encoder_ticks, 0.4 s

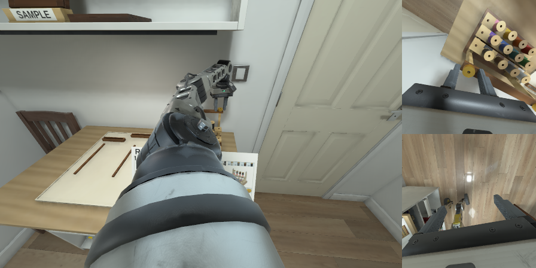R joints 96 71 -91 114 -86 94 -136, 386 -314 264, 0 0 -100, 0 -100 0, 110. L joints 52 82 -36 37 74 -96 -134, 280 741 236, 0 0 -100, -100 -7 0, 41. Torso joints 486. Base. Head 80 37. Camera 55 86 573, 14 79 -60, 98 -18 0
3143,2858,1017,3351,1070,3117,495,110,2645,2981,1640,2473,2885,955,522,41,486,0,0,2048,2957,2469

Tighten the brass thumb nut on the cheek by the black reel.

3143,2858,1017,3351,1070,3117,495,110,2676,2995,1650,2503,2863,912,534,41,486,0,0,2048,2957,2469
